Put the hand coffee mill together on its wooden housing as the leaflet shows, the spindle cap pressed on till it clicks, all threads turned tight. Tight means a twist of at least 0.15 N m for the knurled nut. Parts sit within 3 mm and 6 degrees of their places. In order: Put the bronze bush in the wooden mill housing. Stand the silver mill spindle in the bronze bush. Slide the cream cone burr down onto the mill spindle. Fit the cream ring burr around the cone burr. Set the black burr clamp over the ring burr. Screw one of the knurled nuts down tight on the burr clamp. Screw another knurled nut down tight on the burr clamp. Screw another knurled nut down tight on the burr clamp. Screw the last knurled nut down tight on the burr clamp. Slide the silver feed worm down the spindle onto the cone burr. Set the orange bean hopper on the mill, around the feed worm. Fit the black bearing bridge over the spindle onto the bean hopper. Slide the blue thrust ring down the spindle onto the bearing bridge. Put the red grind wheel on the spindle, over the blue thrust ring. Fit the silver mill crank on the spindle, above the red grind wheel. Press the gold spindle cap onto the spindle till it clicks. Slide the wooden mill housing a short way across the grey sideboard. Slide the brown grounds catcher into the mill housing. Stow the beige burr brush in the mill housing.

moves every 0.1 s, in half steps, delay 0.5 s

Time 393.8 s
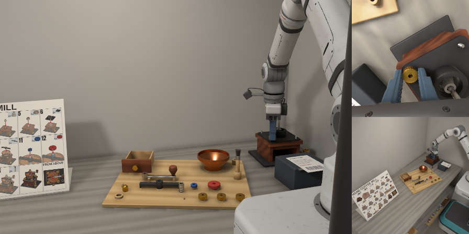C515 R584602539503600502543497590024e582480468

R501500502504604505500
R501500502504606505500
R501500502504606505500
R501500502504606505500
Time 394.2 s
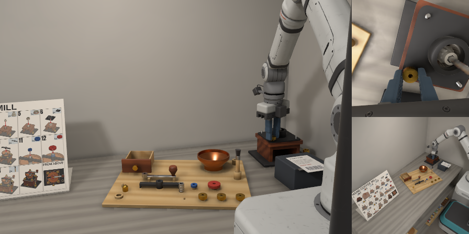C515 R583602539503600503590496543024e582480468

R501500502504606505500
R501500502504606505500
R501500502504604505500
R501500502505604506500
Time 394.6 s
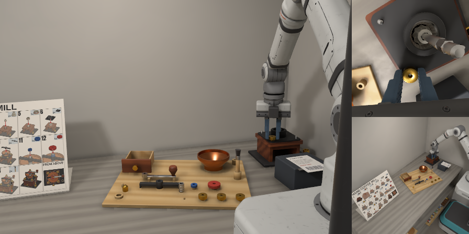C515 R583602539503600503591499459024e582480468

R501500502505606506500
R501500502504606505500
R500500500504606505500
R500500500505604504500
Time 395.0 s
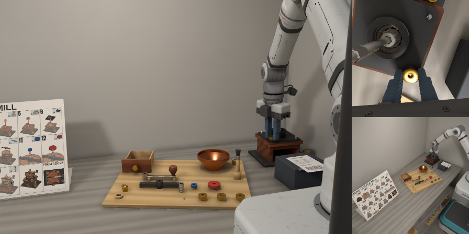C515 R583602539503600503545501411024e582480468

R500500500505604504500
R500500500504606502500
R500500500502598503510
R500500500502562503507
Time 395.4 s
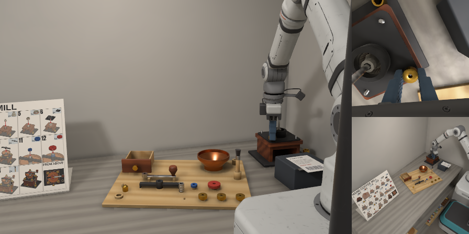C515 R583602539502600502470503405023e582480468

R500500500503524500500
hold
R500498500500492500500
R502498499499456498500
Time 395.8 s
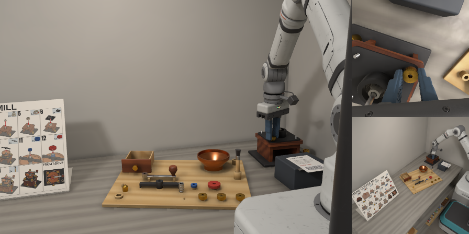C515 R583602539502600503409503460023e582480468

R502500499498418497500
R500500500496398495500
R500500500496396495500
R500500500499396496500
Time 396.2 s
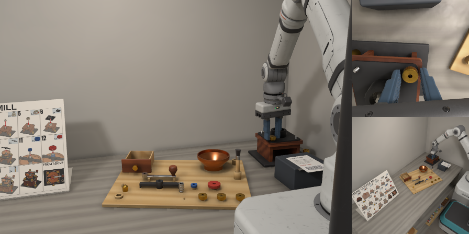C515 R583602539502600504405503468030e582480468

R500500500499394496500
R500498500496394495500
R500500500496394495500
R500500500496396495500
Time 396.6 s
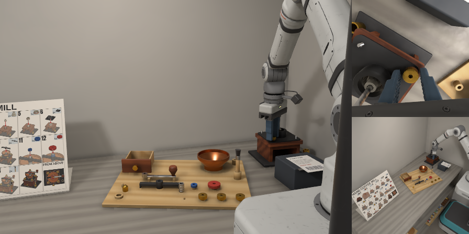C515 R583602539502600503438504421030e582480468

R502500499496396495500
R500498500498394497500
R500500500498394497500
R500500500498396494500
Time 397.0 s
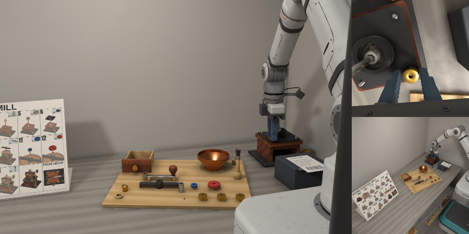C515 R583602539502600504521503402030e582480468

R499500498498396494500
R499498498496394495500
R502498499496394495500
R502500499498396497500
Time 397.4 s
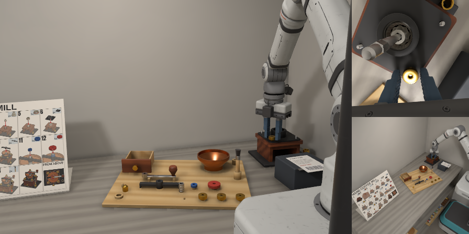C515 R584602539502600504583500444030e582480468

R500500500498396497500
R500500500496394495500
R500500500498394494500
R500500500498396494500
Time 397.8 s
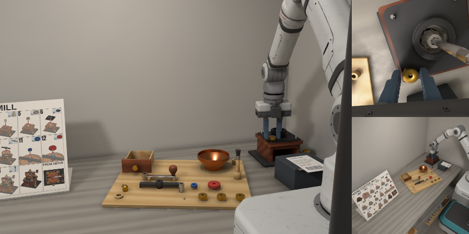C515 R583602539503600503598497518030e582480468

R500498500498396497500
R500500500496394495500
R500500500496394495500
R500500500498394497500
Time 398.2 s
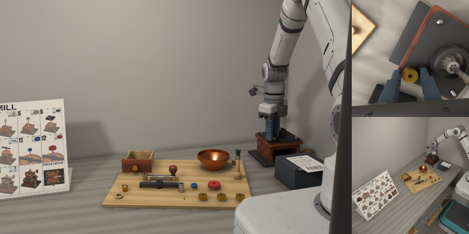C515 R583602539503600503557496582030e582480468

R500498500499402496500
R502498499500438497500
hold
hold
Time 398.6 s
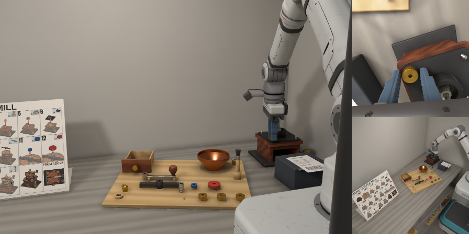C515 R583602539503600503494497600030e582480468

R500500500500500500484
hold
hold
hold
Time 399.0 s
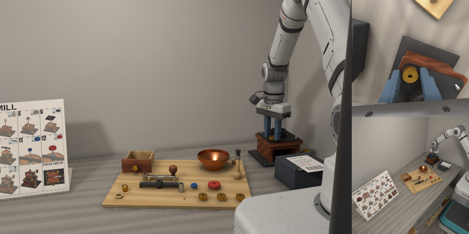C515 R583602539503600504441498581030e582480468

hold
hold
R500500500501542502500
R500500500501584504500
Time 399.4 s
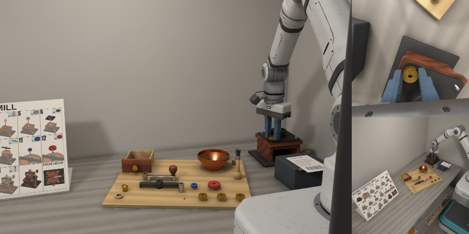C515 R583602539503600504441498581024e582480468

R500500500502602506500
R500500500504604505500
R500500500505604504500
R500500500505604504500
R500500500504604505500
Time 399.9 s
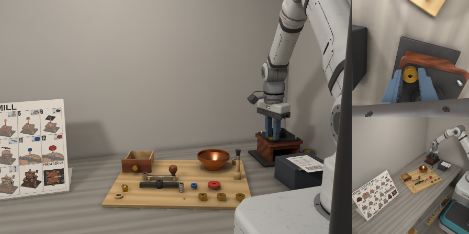C515 R583602539503600503467498594024e582480468

R500500500504602505500
R500500500504602505500
R500500500502604503500
R500500500502604503500
